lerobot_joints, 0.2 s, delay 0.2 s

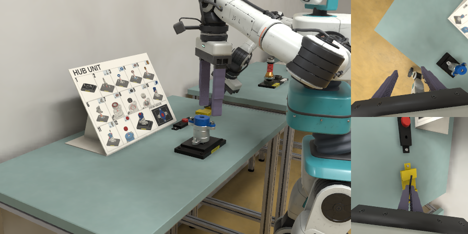R joints 100 62 -123 130 -133 77 -160, 437 -327 39, 42 -27 -86, 73 -47 50, 5. L joints 122 80 -96 119 107 -108 -108, 337 368 238, 0 0 -100, 50 -86 0, 80. Torso joints 384. Base. Camera 182 1353 531, 23 -92 -31, -97 -25 2
{"right_j1.pos": 100.1, "right_j2.pos": 62.5, "right_j3.pos": -123.0, "right_j4.pos": 130.0, "right_j5.pos": -132.6, "right_j6.pos": 77.1, "right_j7.pos": -159.6, "right_grip.pos": 4, "left_j1.pos": 121.7, "left_j2.pos": 80.1, "left_j3.pos": -96.4, "left_j4.pos": 119.3, "left_j5.pos": 107.5, "left_j6.pos": -108.5, "left_j7.pos": -108.0, "left_grip.pos": 63, "t1.pos": 384.2, "forward.pos": 0.0, "left.pos": 0.0, "turn_left.pos": 0.0}

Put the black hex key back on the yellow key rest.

{"right_j1.pos": 98.3, "right_j2.pos": 61.8, "right_j3.pos": -123.6, "right_j4.pos": 129.1, "right_j5.pos": -134.5, "right_j6.pos": 76.1, "right_j7.pos": -158.5, "right_grip.pos": 0, "left_j1.pos": 121.7, "left_j2.pos": 80.1, "left_j3.pos": -96.4, "left_j4.pos": 119.3, "left_j5.pos": 107.5, "left_j6.pos": -108.5, "left_j7.pos": -108.0, "left_grip.pos": 63, "t1.pos": 384.2, "forward.pos": 0.0, "left.pos": 0.0, "turn_left.pos": 0.0}
